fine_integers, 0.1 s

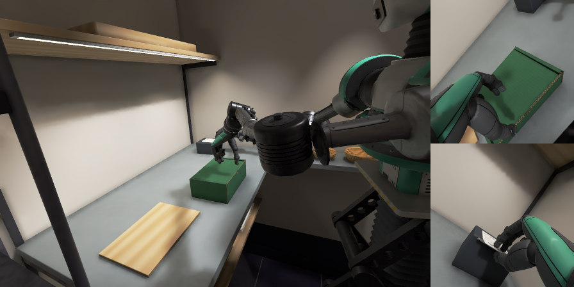R 678 -562 82, 76 -10 -64, 64 -8 77, 4, tips 15 36 124, 24 55 126, 6 55 126, -10 40 66, -21 39 60. L 504 -121 132, -14 1 -99, -90 42 13, 66, tips 15 -6 124, 24 -87 125, 7 -87 125, -10 -40 66, -21 -39 59. Base. Camera 315 600 441, 30 -91 -30, -95 -29 -8
67825,-56195,8204,17907,15698,7292,398,1510,3623,12434,2402,5505,12566,608,5536,12552,-1001,4015,6646,-2096,3883,5955,50384,-12138,13192,16260,-25568,-1292,6571,1502,-649,12429,2405,-8720,12519,651,-8721,12516,-981,-4012,6597,-2139,-3884,5927,0,0,0

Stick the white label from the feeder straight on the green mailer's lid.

67878,-56199,8095,17918,15710,7282,9,1610,4541,12134,2248,4742,12371,622,5022,12248,-1001,4014,6349,-2096,3883,5755,50428,-12161,13159,16258,-25566,-1300,6604,1467,-638,12382,2398,-8701,12519,628,-8762,12510,-986,-4017,6647,-2122,-3891,5921,9,-2,0
